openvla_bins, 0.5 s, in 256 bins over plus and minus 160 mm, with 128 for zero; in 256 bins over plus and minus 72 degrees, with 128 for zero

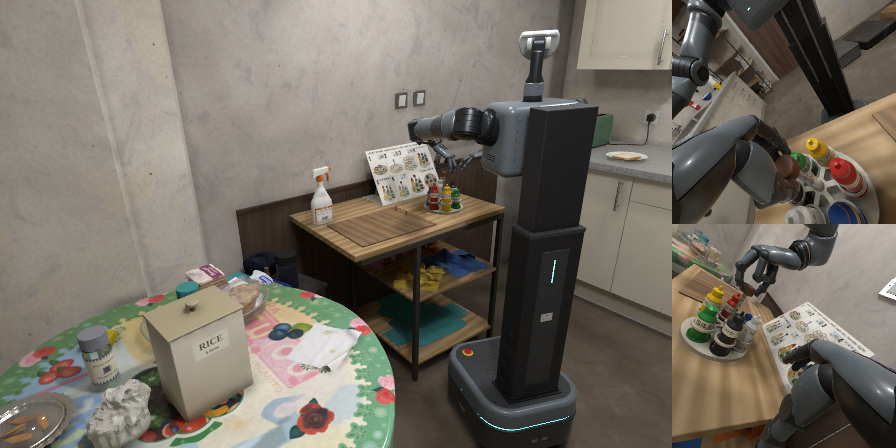R 722 -278 2289, -24 90 37, -97 -24 -3, 96, tips 17 -13 122, 29 106 123, 6 107 125, -18 107 121. L 529 -254 2114, 6 92 38, -75 -21 63, 33, tips 17 -22 123, 26 -72 125, 6 -71 125, -14 -42 56. Base. Camera 762, -5 -93 -37

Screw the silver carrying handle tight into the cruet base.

128 128 128 128 128 128 254 128 128 128 128 128 128 128 128 128 128 128 128 128 129 128 122 48 96 117 128 131 128 129 125 127 128 124 128 128 130 135 128 128 128
